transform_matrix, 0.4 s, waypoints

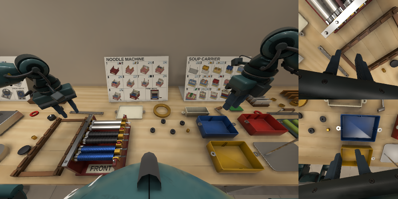R 377 -309 224, -1 1 -100, 26 -96 -1, 32. L 400 346 157, 0 -1 -100, -62 79 -1, 34. Base. Head 0 42. Camera 113 0 492, 74 0 -67, 0 -100 0
right matrix: 0.965 0.262 -0.006 0.377 0.262 -0.965 0.006 -0.309 -0.004 -0.007 -1.000 0.224; gripper: 0.032
left matrix: -0.787 -0.616 -0.003 0.400 -0.616 0.787 -0.012 0.346 0.010 -0.008 -1.000 0.157; gripper: 0.034
base: 0.000 0.000 0.000
head: -0.001 0.733

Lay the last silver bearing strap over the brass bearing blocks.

right matrix: 0.964 0.264 0.007 0.378 0.264 -0.964 0.008 -0.309 0.009 -0.005 -1.000 0.223
left matrix: -0.357 -0.934 -0.005 0.480 -0.934 0.357 -0.001 0.406 0.002 0.005 -1.000 0.147
